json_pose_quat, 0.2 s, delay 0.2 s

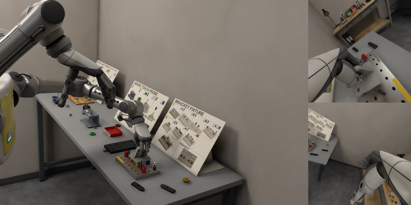R 400 -396 541, 0 0 -100, 100 0 0, 104, tips 9 -10 133, 25 112 135, 7 113 135, -11 113 131. L 685 197 75, 0 -1 -100, -35 94 -1, 8, tips 16 -38 134, 26 -61 135, 6 -62 135, -11 -47 60. Base. Camera 380 -1227 815, 23 92 -31, 97 -22 7
{"right": {"position": [0.400, -0.396, 0.541], "rotation": [0.002, -0.707, -0.707, 0.000], "gripper": 0.104, "thumb": [0.009, -0.010, 0.133], "index": [0.025, 0.112, 0.135], "middle": [0.007, 0.113, 0.135], "ring": [-0.011, 0.113, 0.131]}, "left": {"position": [0.685, 0.197, 0.075], "rotation": [0.002, 0.177, -0.984, 0.005], "gripper": 0.008, "thumb": [0.016, -0.038, 0.134], "index": [0.026, -0.061, 0.135], "middle": [0.006, -0.062, 0.135], "ring": [-0.011, -0.047, 0.060]}, "base": [0.000, 0.000, 0.000]}

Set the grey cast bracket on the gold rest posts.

{"right": {"position": [0.399, -0.396, 0.541], "rotation": [0.001, -0.707, -0.707, 0.000]}, "left": {"position": [0.685, 0.197, 0.068], "gripper": 0.000, "thumb": [0.013, -0.058, 0.127], "index": [0.023, -0.051, 0.131], "middle": [0.006, -0.053, 0.131]}}
